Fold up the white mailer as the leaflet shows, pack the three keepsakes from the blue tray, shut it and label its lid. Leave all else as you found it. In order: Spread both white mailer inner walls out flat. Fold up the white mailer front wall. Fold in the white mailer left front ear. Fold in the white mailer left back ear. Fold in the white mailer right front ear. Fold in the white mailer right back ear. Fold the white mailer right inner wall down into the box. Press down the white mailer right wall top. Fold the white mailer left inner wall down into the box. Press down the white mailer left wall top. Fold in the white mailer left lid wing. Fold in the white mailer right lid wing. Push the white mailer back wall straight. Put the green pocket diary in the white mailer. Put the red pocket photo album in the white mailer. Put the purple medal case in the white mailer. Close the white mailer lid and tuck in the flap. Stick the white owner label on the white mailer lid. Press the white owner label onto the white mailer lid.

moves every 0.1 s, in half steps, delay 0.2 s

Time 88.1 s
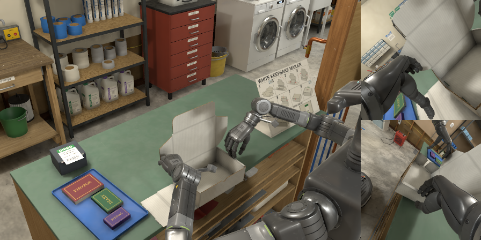C533 R563728537493600496419492442021t515530624i521567626m504565626r488565621l473567610e658702550 L496720497486591539531541414096t515534607i521419625m504418625r488417622l473411609e503695379

Ri500501500 L485500518t500491507
L492502512t500493504
Ri500501500 L500500498t500491505
L511498474500504500500t500489506
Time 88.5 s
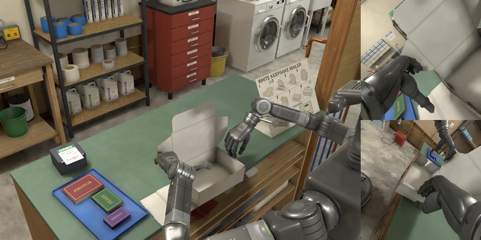C533 R563728537493600495419492442020t515530624i521566626m504565625r488565621l473567610e658702550 L492720500486591538531541414091t515526616i521419625m504419625r488419622l473416609e502695383

L517498454498512500500t500490505
Ri500500501 L520496447492532500500t500492503
L519496451486550500500t500490503
L517492456486560502500t500490502
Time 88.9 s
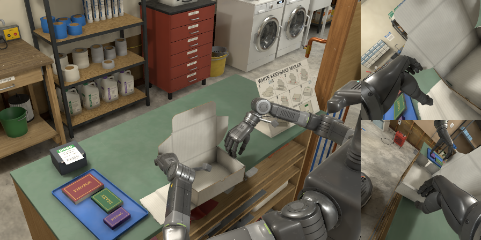C533 R563728537493600495419492442020t515530624i521566625m504565625r488565621l473567610e658702550 L493720497487591538528540413080t515515622i521419625m504419625r488418622l473416609e503694379

Ri501500500 L517492462486562502500t500491501
L519490465486566500500t500490500
Ri500500499 L519488467486568500500t500488500
L519490473488558500500t500488500
